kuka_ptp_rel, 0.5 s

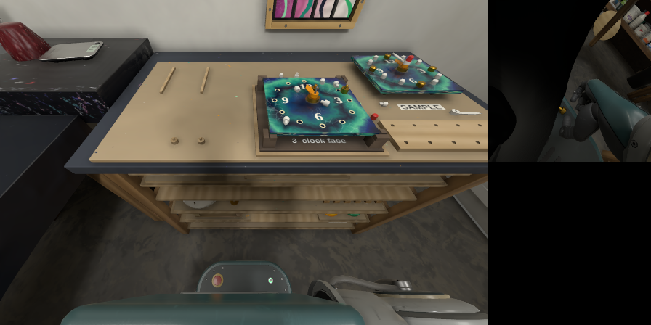R joints -1 17 -92 97 18 -48 -33, -24 154 275, -1 0 -100, -45 89 0, 19, tips 17 23 106, 17 70 108, 6 43 74, -10 40 66, -22 38 60. Torso joints 371. Base. Head 0 54. Camera 123 -1 1083, 59 0 -81, 0 -100 0

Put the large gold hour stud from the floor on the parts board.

PTP_REL {A1 -4.89, A2 0.91, A3 3.79, A4 -1.15, A5 -7.11, A6 3.71, A7 6.12}
GRIP(18.8)
